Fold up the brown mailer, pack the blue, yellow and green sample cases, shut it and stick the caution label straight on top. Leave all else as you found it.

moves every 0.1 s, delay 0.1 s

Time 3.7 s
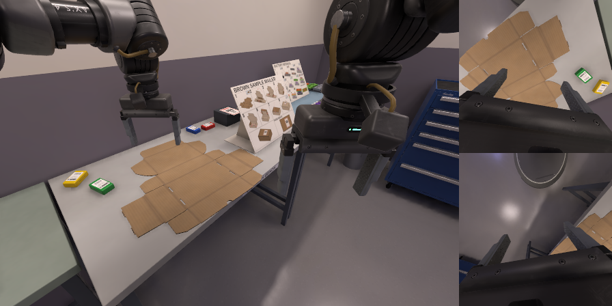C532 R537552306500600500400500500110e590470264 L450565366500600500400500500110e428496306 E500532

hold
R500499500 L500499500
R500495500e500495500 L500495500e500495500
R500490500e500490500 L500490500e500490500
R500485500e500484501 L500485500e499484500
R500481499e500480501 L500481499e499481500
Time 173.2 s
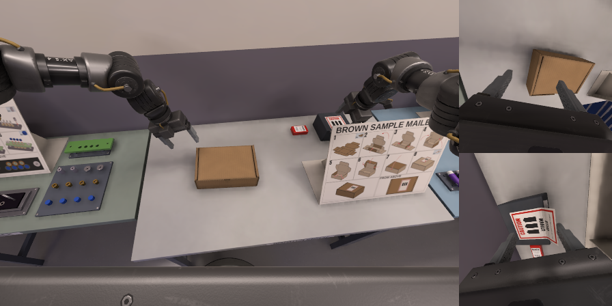C554 R620646397497597526511526404080e613559321 L461635358531595502595469505091e395542323 E500554

R500501497500500500460
R500502494500500500460
R501503492500500500460
R502503491500500500468
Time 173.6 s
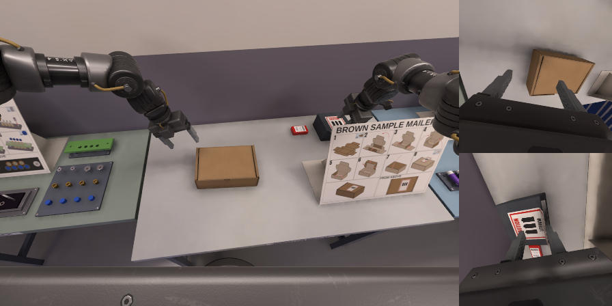C554 R620647396497597526511526404035e615559320 L461635358531595502595469505091e395542322 E500554

R501503491
R501502492
R500501495
R500501497
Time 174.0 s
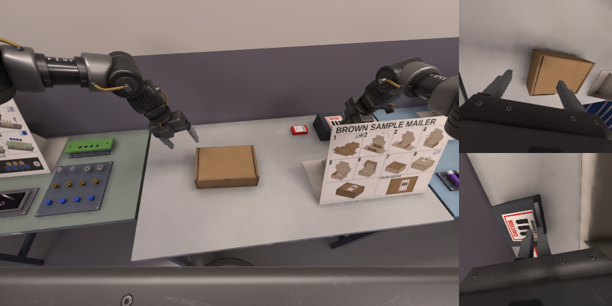C554 R620648393497597526511526404009e619559317 L461635358531595502595469505091e395542323 E500554

hold
hold
hold
R500499500500500500491
hold
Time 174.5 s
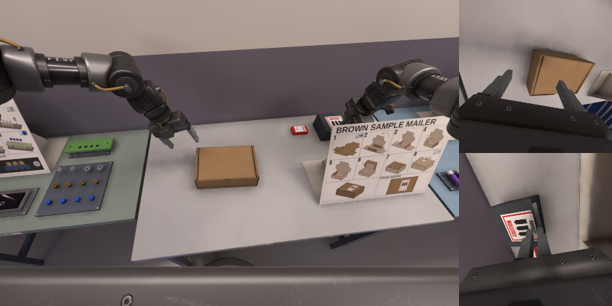C554 R620648392497597526511526404009e620559316 L461635358531595502595469505091e395542323 E500554

hold
hold
hold
hold
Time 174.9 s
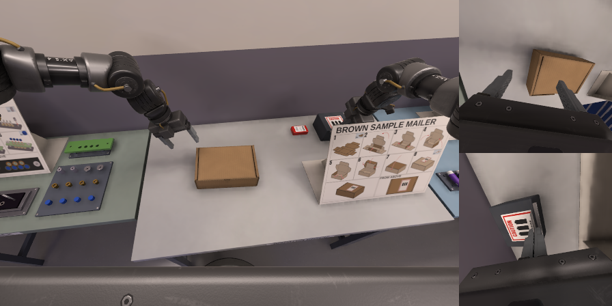C554 R620648392497597526511526404000e620559316 L461635358531595502595469505091e395542323 E500554

R500499500
R500495501
R499489503
R499485505
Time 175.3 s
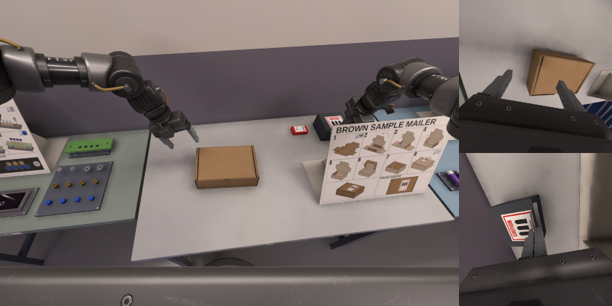C554 R620647392497597525511526404000e620558316 L461635358531595502595469505091e395542323 E500554

R499484507
R499485508
R499484510
R499481511
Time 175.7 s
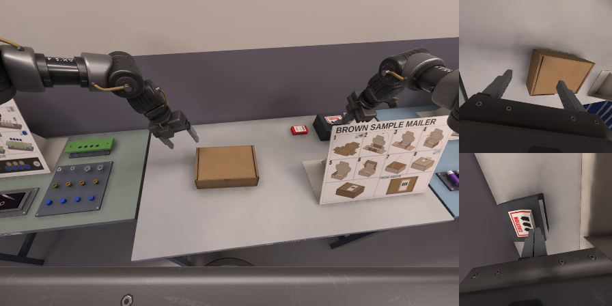C554 R620641395497597526511526404000e618555318 L461635358531595502595469505091e395542323 E500554

R499479510
R499475508
R499473505
R498470503
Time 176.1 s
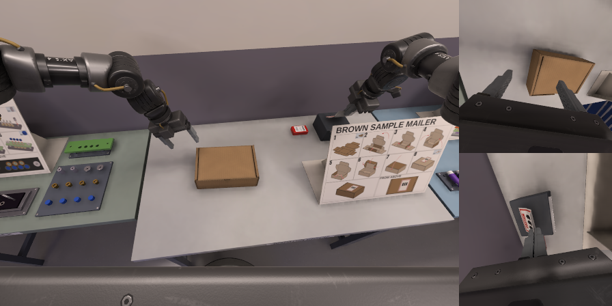C554 R619634398497597526511526404000e614552321 L461635358531595502595469505091e395542323 E500554

R495468500
R482471494502500500500
R469475488503501500500
R457480482505501500500e527486481
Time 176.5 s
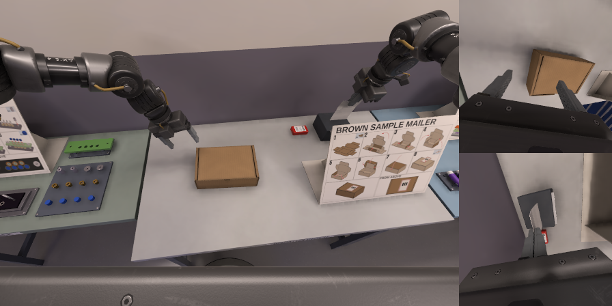C554 R617622399497596526511527404000e616544320 L461635358531595502595469505091e395542322 E500554

R450483480505501501500e521487483
R446487478506500501500e514493489
R445489479506500501500e507496494
R445495478505500501500
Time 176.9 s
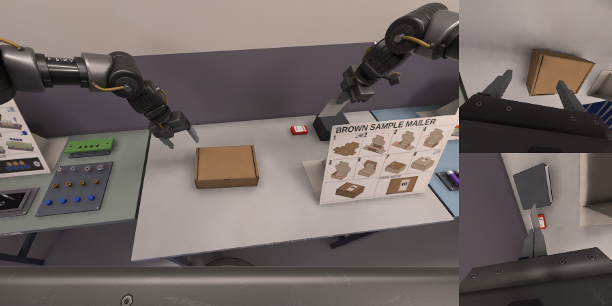C554 R599615391497594533510533406000e624540314 L461635358531595502595469505091e395542323 E500554

R445501478505501501500
R445506478505501501500
R445508479505500501500
R445508479505500501500
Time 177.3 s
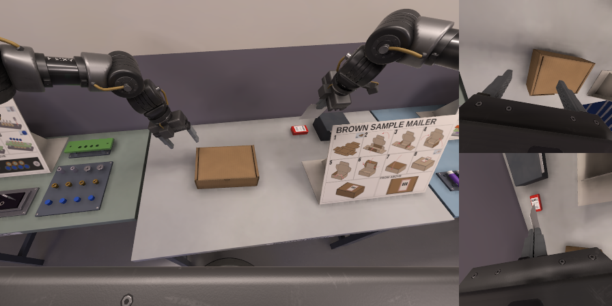C554 R578614383497591540508541409000e623540314 L461635358531595502595469505091e395542323 E500554

R445508478505500501500
R445508478505501501500e468503520
R445508478505501501500e459493522
R445508478505500500500e453488522
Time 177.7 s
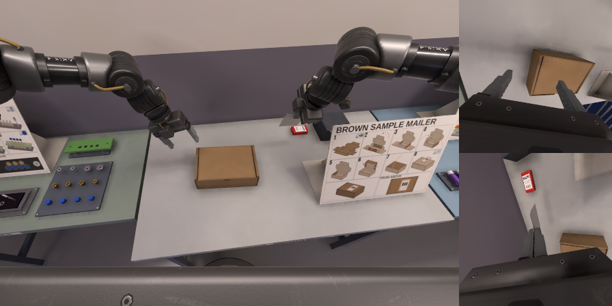C554 R556618374496588547507547412000e614543321 L461635358531595502595469505091e395542323 E500554

R445508478505500500500e445482521
R445508478505500501500e437486520
R446508478506501501500e432483516
R445508478506501501500e423483512
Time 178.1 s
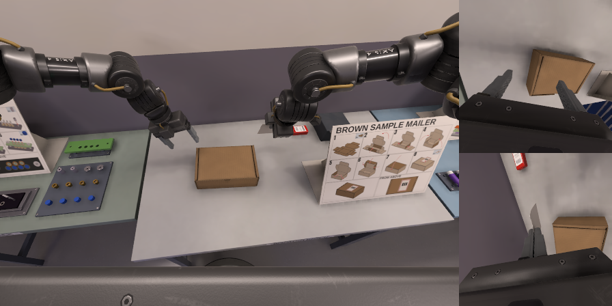C554 R535621366496585553507553416000e593537329 L461635358531595502595469505091e395542323 E500554

R446508478505501500500e418484506
R445508478505500500500e417489500
R446508478505500500500e417493493
R452507481505501501500e429499490
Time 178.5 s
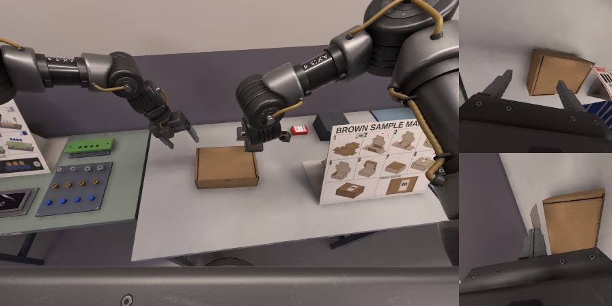C554 R514624357496580559506559420000e562532332 L461635358531595502595469505091e395542323 E500554

R461506483504501501500
R477503490
R491501496501500500500
hold
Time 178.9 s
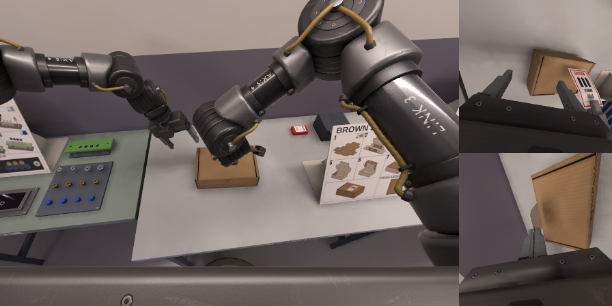C554 R499627351496577564504564423000e541532328 L461635358531595502595469505091e395542323 E500554

hold
hold
R500510499 L499500500500500500460
R500520498 L502501500500500500460
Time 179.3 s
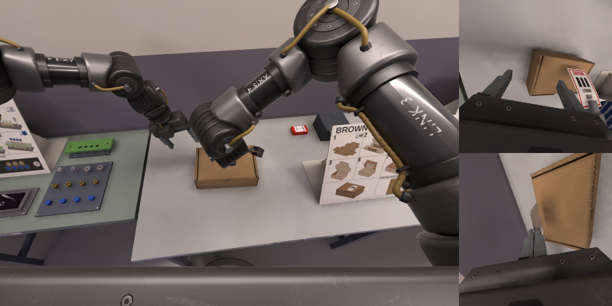C554 R498627351496577564504564423000e540532328 L461635358531595502595469505091e395542323 E500554

R501527496 L514504501500500500460
R501525494 L527508502500500500460
R501524489 L536510502500500500460
R501523486 L538510502500500500460
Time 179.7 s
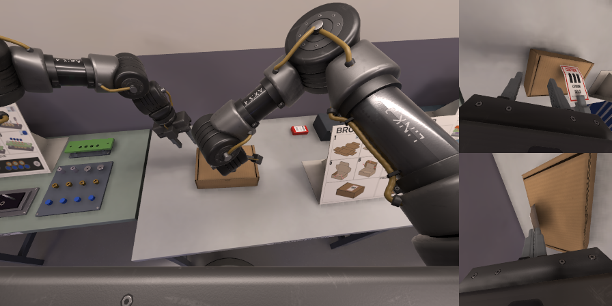C554 R499635350497577564504564423000e539540329 L465637358531595501595469505045e399543325 E500554

R501522485 L537510502500500500470
R501521485 L536510502
R501519489e489514497 L536510502
R501516493e492511497 L536511501
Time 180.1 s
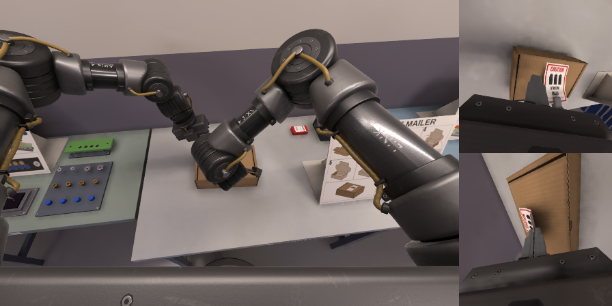C554 R499644344496577564504564423000e534548328 L480641359531595501595469505000e411547329 E500554

R500509496e496507498 L533515502
L528520502
L519521501
L511520500
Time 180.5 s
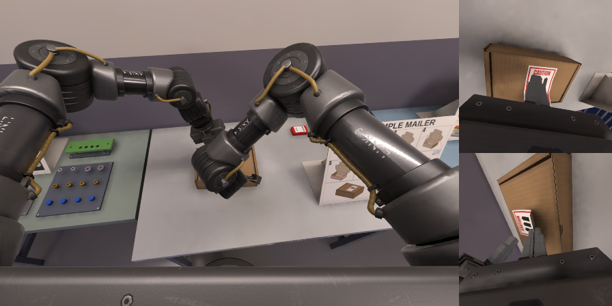C554 R499649342496577564504564423000e532552327 L492648360531595501595469506000e423553332 E500554

R500500500 L505515500
L502511500
L501505500
L501504500
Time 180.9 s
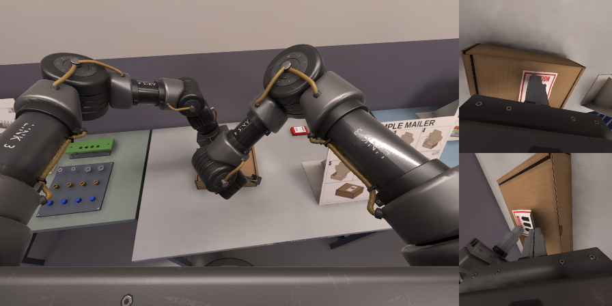C554 R499649342497577564504564423000e532552327 L496654360531595501595469505000e427558332 E500554

hold
hold
R500500500500500500520
hold
